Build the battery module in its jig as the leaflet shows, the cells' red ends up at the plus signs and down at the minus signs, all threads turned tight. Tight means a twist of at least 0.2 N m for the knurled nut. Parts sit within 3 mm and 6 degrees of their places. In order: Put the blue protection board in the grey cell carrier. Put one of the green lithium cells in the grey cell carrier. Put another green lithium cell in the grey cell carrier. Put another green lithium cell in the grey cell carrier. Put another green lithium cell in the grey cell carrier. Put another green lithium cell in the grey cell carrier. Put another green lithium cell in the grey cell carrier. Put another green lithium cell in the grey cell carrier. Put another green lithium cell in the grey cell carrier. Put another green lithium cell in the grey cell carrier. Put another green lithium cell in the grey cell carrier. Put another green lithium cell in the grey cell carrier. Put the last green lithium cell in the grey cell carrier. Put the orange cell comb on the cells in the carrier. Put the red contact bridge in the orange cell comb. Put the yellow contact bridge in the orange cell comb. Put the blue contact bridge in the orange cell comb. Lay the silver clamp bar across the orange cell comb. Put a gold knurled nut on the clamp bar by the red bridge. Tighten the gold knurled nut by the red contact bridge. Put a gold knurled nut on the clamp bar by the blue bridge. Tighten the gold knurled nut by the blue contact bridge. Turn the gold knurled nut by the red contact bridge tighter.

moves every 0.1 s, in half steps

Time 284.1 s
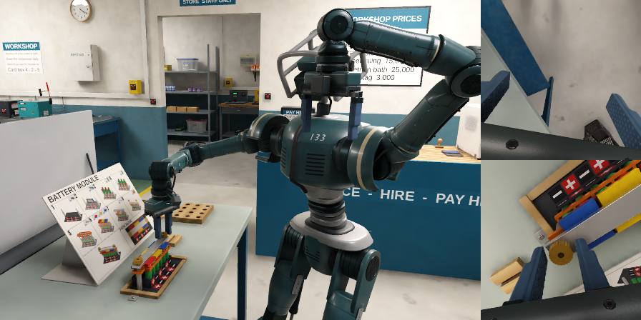C513 R439631522500600500453500412033e453578596 L549532441500600499564499423110e621498445

R500500500500388500500
R500500500501388503500
R500500500501388503500
R500500500502388501500
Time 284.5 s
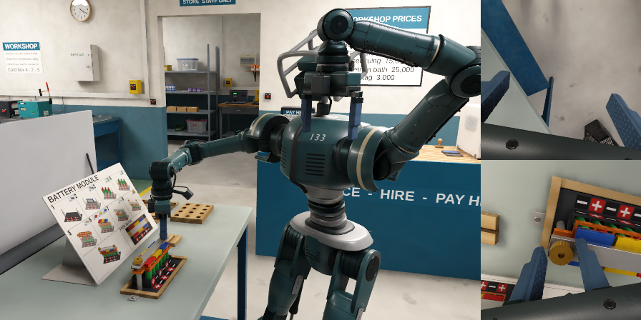C513 R439631522500600500533500406033e452576596 L549532441500600499564499423110e621498445

R500500500502388501500
R500500500500388500500
R500500500500394500467
R500500500500434500500
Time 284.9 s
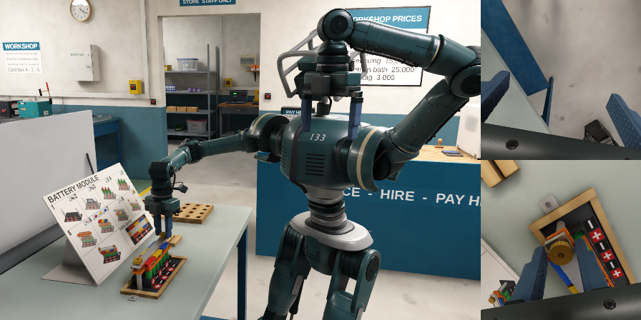C513 R439631522500600500590500456027e452575596 L549532441500600499564499423110e621498445

hold
hold
R500500500500508500500
R500500500500550500500
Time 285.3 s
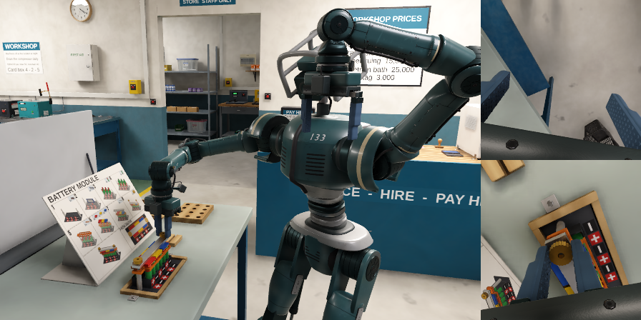C513 R439631522500600500589500454024e452575596 L549532441500600499564499423110e621498445

R500500500500594500500
R500500500500616500500
R500500500498622499500
R500500500498620499500
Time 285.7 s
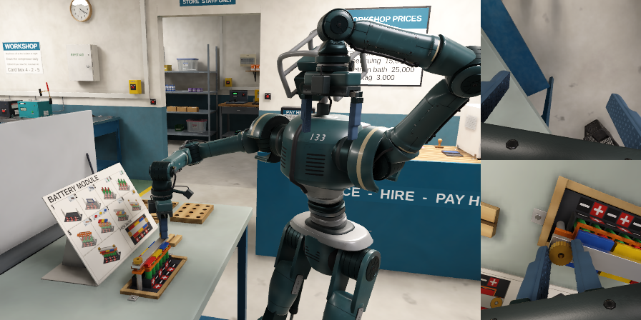C513 R439631522499600500525501403024e452577596 L549532441500600499564499423110e621498445

R500500500499622497500
R500500500499622497500
R500500500498622499500
R500500500498620499500
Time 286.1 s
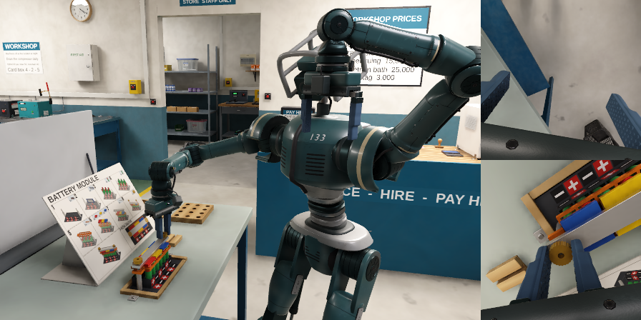C513 R439631522500600501439501421024e453579595 L549532441500600499564499423110e621498445

R499500502498622499500
R499500502498622499500
R499500502500620500500e502506501
R499500502500620500500
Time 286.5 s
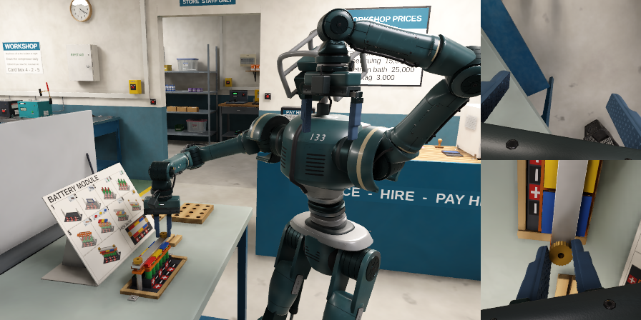C513 R439631522500600500400500498024e453581595 L549532441500600499564499423110e621498445

R499500502500622500500
R501500503498622499500
R501500503499620497500
R502500501499620497500
